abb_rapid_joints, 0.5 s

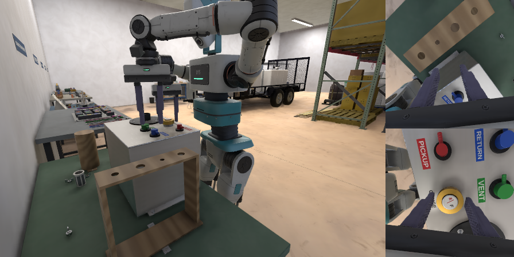R joints 106 6 -95 104 -75 84 12, 333 43 323, 0 0 -100, 100 -10 0, 69. L joints 130 50 -123 97 -66 87 -69, 462 290 389, 0 0 -100, 95 -33 0, 47. Torso joints 400. Base. Camera 576 847 522, -40 -87 -28, -91 42 -2
T_ROB_R: MoveAbsJ [106.3,6.3,-94.5,104.2,-74.7,83.7,11.9], vmax, fine, tool0;
T_ROB_R: g_MoveTo 68.7;
T_ROB_L: MoveAbsJ [130.3,50.0,-122.5,97.5,-65.6,87.2,-69.4], vmax, fine, tool0;
T_ROB_L: g_MoveTo 46.6;
Set_torso [399.9];
Set_base [0.0,0.0,0.0];

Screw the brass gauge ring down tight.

T_ROB_R: MoveAbsJ [101.5,6.6,-90.3,104.2,-78.5,88.3,-45.8], vmax, fine, tool0;
Set_base [-0.1,0.0,0.0];
